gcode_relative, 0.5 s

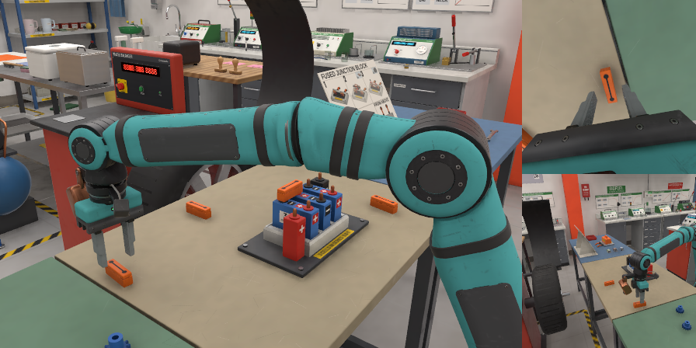R 740 417 55, 0 0 -100, -16 99 0, 46. Camera -43 648 528, 75 -55 -37, -59 -81 0

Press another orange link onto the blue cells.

G91 G1 X0.5 Y0.3 Z-27.7 A0.0 B-0.2 C0.0 S46.4
